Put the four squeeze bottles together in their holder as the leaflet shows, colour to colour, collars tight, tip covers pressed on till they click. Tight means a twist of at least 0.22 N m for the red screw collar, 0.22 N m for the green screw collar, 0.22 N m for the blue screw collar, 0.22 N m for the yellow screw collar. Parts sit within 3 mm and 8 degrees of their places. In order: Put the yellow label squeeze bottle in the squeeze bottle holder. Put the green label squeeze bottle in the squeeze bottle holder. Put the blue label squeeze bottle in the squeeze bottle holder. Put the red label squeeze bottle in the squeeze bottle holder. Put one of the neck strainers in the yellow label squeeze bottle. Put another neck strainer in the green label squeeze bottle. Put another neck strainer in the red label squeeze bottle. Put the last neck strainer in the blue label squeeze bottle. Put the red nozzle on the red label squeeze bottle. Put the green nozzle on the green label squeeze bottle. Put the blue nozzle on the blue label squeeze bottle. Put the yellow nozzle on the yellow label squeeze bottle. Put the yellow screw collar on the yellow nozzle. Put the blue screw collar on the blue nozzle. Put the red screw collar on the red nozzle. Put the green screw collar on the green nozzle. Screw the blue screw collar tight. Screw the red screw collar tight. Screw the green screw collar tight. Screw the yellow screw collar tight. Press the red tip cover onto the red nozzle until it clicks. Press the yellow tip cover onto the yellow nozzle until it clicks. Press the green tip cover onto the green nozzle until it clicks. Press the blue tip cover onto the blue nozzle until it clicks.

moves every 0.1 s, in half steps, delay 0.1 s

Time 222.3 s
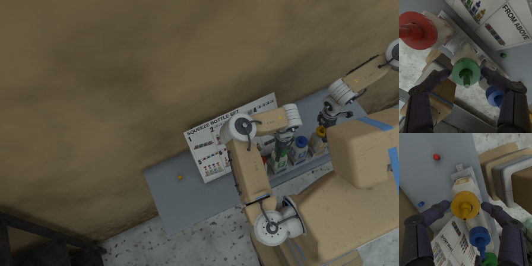C563 R586829407500600500511500401055t500464646i500535646e628727418 L541828387500600500528500596053t500535646i500465646e498735365

R500502498500384500500 L502500498500384500500e504498500
R500500498500386500500 L500502498500386500500e502500500
R502502498500386500500 L500502496500386500500e502500500
R500500498502384500500 L500500498500384500500
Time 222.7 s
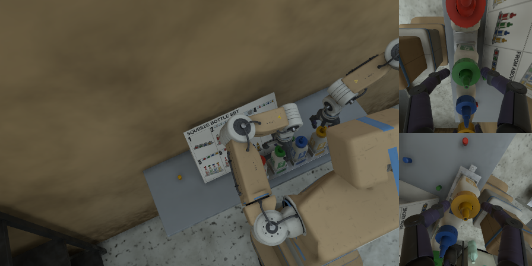C563 R586829407500600500580500440055t500464646i500535646e627724417 L541828387500600500449500586054t500535646i500464647e498736365

R500502498500386500500 L500502498500386500500e504498500
R500502498500386500500e496494496 L500504498500386500500e500496500
R500500498500384500500e502500500 L500502498500386500500e502490498
R500500498500388500500 L500500498500388498500
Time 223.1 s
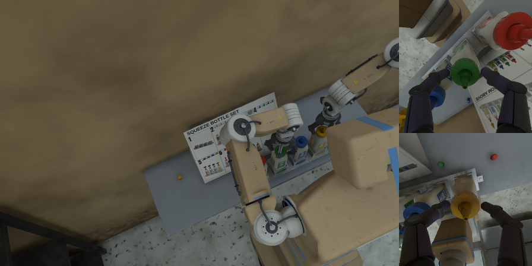C563 R586829407500600500596500529055t500464646i500535646e625722416 L541829387500600500401500510054t500535646i500464647e499736366

R500502498500386500500e502500500 L500500498500386498500e498498500
R500502498500384500500 L500502498500384500500e500496500
R500502498500384500500e500498500 L500502498500384500500e502500500
R500500498500394500500 L500502498500394500500e500498500
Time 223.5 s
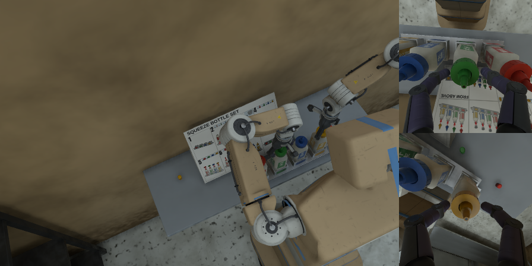C563 R586829407500600500553500585055t500464646i500535646e625722416 L541828387500600500418500442054t500535646i500464647e498736365

R500502498500432500500 L500502498500432500500
hold
L500500498500496500500
Rt500505500i500496500 Lt500496501i500505500
